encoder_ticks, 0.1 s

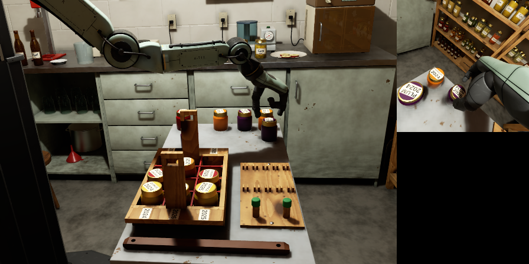R joints -34 36 55 7 -54 1, 657 456 101, -8 11 -99, 83 55 -1, 37, tips 19 17 149, 19 94 150, 8 53 90, -13 48 79. Torso joints 749. Base. Camera 952 -715 531, -40 83 -38, 91 42 -5
1656,2458,2675,2131,1430,2063,37,19,17,149,19,94,150,8,53,90,-13,48,79,749,0,0,2048

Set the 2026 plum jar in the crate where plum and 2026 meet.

1658,2457,2642,2139,1470,2054,37,19,18,149,19,94,150,8,53,89,-13,48,80,749,0,0,2048
